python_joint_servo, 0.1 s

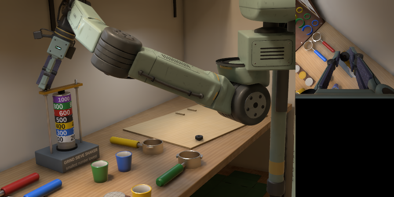R joints -31 114 74 91 93 97 -73, 804 -140 283, 46 10 -88, 20 -98 0, 26. Torso joints 607. Base. Camera 352 1058 509, 11 -97 -23, -99 -10 -5
arm.servo_j([-0.547, 1.986, 1.298, 1.593, 1.620, 1.686, -1.276])
arm.gripper.move(0.026)
torso.move(0.607)
base.move(0.000, 0.000, 0.000)

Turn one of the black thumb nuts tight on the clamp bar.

arm.servo_j([-0.652, 1.878, 1.184, 1.638, 1.559, 1.567, -0.740])
arm.gripper.move(0.017)
